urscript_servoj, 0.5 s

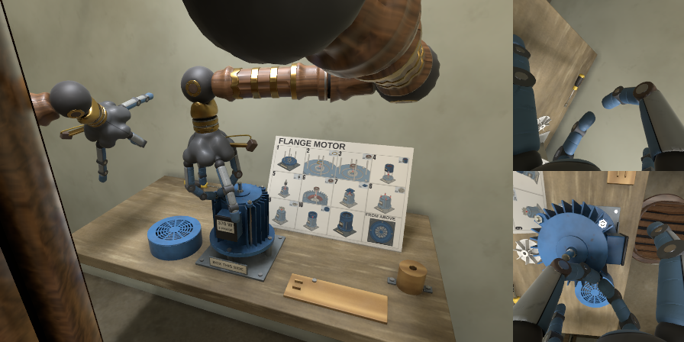R joints 19 77 -100 117 72 -91 -40, 490 56 193, 4 -5 -100, -76 65 -7, 2, tips 0 -10 164, 115 0 177, 0 12 164, -116 0 177. L joints 97 60 -111 146 5 -81 -49, 581 410 290, 78 26 -57, -6 94 34, 24, tips 0 22 163, 144 0 160, 0 -22 163, -146 0 157. Torso joints 418. Base. Camera -138 -316 569, 85 35 -39, 37 -93 -2
servoj([0.3328, 1.3397, -1.7415, 2.0451, 1.2501, -1.5847, -0.6958]) # right
rq_move(252) # right
set_thumb([0.000, -0.010, 0.164]) # right
set_index([0.115, 0.000, 0.177]) # right
set_middle([0.000, 0.012, 0.164]) # right
set_ring([-0.116, 0.000, 0.177]) # right
servoj([1.6989, 1.0422, -1.9406, 2.5411, 0.0923, -1.4156, -0.8503]) # left
rq_move(223) # left
set_thumb([0.000, 0.022, 0.163]) # left
set_index([0.144, 0.000, 0.160]) # left
set_middle([0.000, -0.022, 0.163]) # left
set_ring([-0.146, 0.000, 0.157]) # left
set_torso([0.418])
set_base([0.000, 0.000, 0.0000])

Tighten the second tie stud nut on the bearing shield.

servoj([0.3327, 1.3397, -1.7418, 2.0451, 1.2479, -1.5836, -0.6958]) # right
rq_move(246) # right
set_thumb([0.000, -0.013, 0.164]) # right
set_index([0.116, 0.000, 0.176]) # right
set_middle([0.000, 0.014, 0.164]) # right
set_index([0.146, 0.000, 0.157]) # left
set_middle([-0.001, -0.022, 0.163]) # left
set_base([0.000, 0.000, -0.0004])
